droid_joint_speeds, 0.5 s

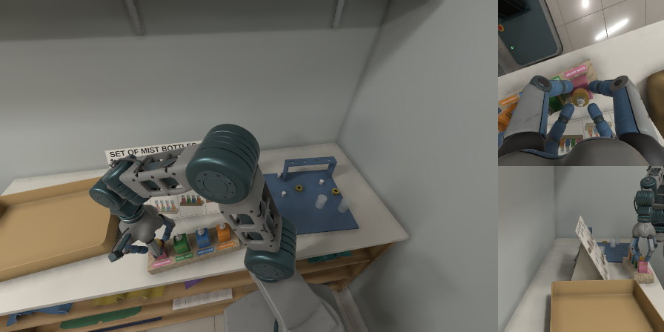R joints -21 -46 12 110 0 58 41, 348 383 117, -1 0 -100, 89 45 -1, 45, tips 0 -32 157, 32 0 157, 0 31 157, -32 0 157. Torso joints 543. Base. Camera 21 149 719, 71 -13 -70, -18 -98 0

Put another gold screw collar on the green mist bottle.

[0.20, -0.01, -0.31, -0.02, 0.00, 0.32, -0.44, 0.72, 0.000, 0.000, 0.000, 0.000, 0.000, 0.000, 0.000, 0.000, 0.000, 0.000, 0.000, 0.000, 0.000, 0.000, 0.000, 0.000]
